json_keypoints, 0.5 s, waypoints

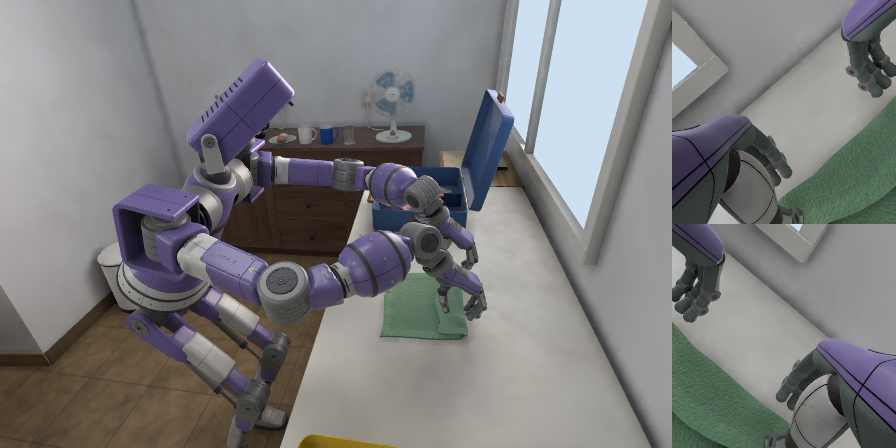R 702 -83 61, -5 0 -100, 98 17 -5, 32, tips 15 23 124, 21 70 125, 4 70 125, -12 70 121. L 699 79 61, -5 0 -100, -99 14 5, 32, tips 15 -23 124, 21 -70 125, 4 -70 125, -12 -70 122. Base. Camera 631 -801 690, -24 84 -49, 97 23 -7
{"right": {"points": [708.4, -82.9, 181.0, 676.8, -87.6, 62.4, 727.9, -78.9, 59.8], "thumb": [15.3, 23.3, 124.3], "index": [20.8, 70.2, 124.9], "middle": [4.2, 70.0, 125.3], "ring": [-12.1, 70.1, 121.2]}, "left": {"points": [704.7, 78.3, 181.1, 673.0, 82.3, 62.6, 724.3, 75.2, 60.0], "thumb": [15.1, -23.3, 124.2], "index": [20.8, -70.2, 125.1], "middle": [4.1, -70.1, 125.4], "ring": [-12.3, -69.9, 121.5]}, "base": [0.0, 0.0, 0.000]}

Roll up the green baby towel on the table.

{"right": {"points": [550.6, -86.3, 175.5, 524.7, -90.7, 55.6, 575.8, -81.5, 55.5], "thumb": [15.3, 23.2, 124.2], "index": [21.0, 70.6, 125.0], "middle": [4.4, 70.4, 125.4], "ring": [-12.6, 70.6, 121.7]}, "left": {"points": [547.6, 77.0, 174.5, 522.1, 80.4, 54.4, 573.3, 72.7, 54.5], "index": [21.1, -70.6, 124.9], "middle": [4.1, -70.0, 125.4]}, "base": [-0.1, 0.0, 0.000]}
